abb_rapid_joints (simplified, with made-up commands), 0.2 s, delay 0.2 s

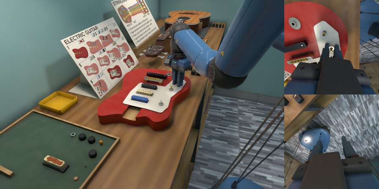R joints 32 -4 116 0 -112 -29, 355 -386 114, 1 0 -100, -5 -100 0, 60. L joints -31 17 82 0 -99 -63, 471 -23 65, 0 0 -100, -100 8 0, 17. Torso joints 771. Base. Camera 8 630 529, 61 -57 -55, -70 -71 -4
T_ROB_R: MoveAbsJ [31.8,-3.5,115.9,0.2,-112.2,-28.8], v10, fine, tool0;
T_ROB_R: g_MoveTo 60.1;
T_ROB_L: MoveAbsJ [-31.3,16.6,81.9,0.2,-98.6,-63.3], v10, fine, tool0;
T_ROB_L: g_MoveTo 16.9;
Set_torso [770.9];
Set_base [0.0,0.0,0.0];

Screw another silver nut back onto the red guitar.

T_ROB_R: MoveAbsJ [31.8,-3.5,115.9,0.2,-112.1,-28.8], v10, fine, tool0;
T_ROB_L: MoveAbsJ [-31.2,16.3,82.2,0.1,-98.2,-109.8], v10, fine, tool0;
T_ROB_L: g_MoveTo 0.0;
Set_base [0.1,-0.1,0.0];
